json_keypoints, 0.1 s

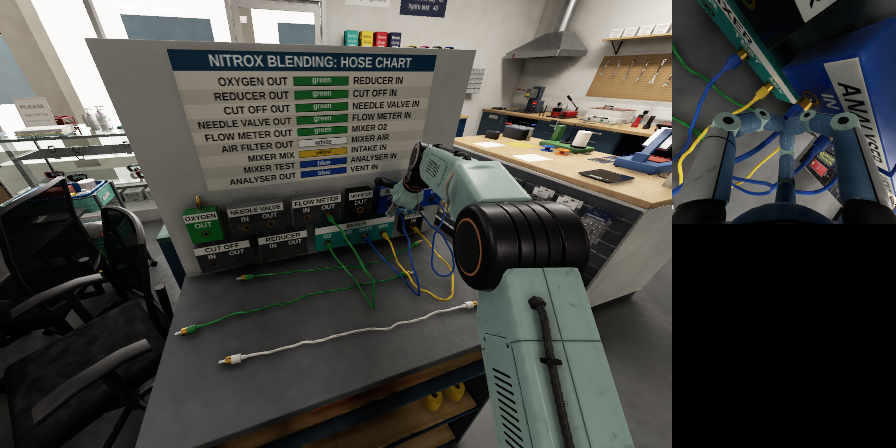R 684 -215 173, 52 -6 -85, 34 -90 27, 1, tips 0 -7 134, 5 5 128, -8 9 134. Base. Head -17 32. Camera 68 183 562, 81 -25 -52, -30 -95 0
{"arm": {"points": [621.5, -207.7, 275.4, 680.8, -205.1, 170.6, 688.1, -224.1, 176.4], "thumb": [0.0, -6.8, 133.8], "index": [5.3, 4.8, 128.2], "middle": [-7.7, 9.0, 134.1]}, "base": [0.0, 0.0, 0.000], "head": [-0.303, 0.553]}

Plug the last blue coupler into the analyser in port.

{"arm": {"points": [629.1, -208.0, 274.8, 686.7, -201.0, 168.6, 697.4, -228.9, 177.2], "thumb": [0.0, 13.2, 116.8], "index": [-9.2, -5.2, 114.2], "middle": [15.8, -9.1, 108.6]}, "base": [0.1, 0.0, 0.000]}
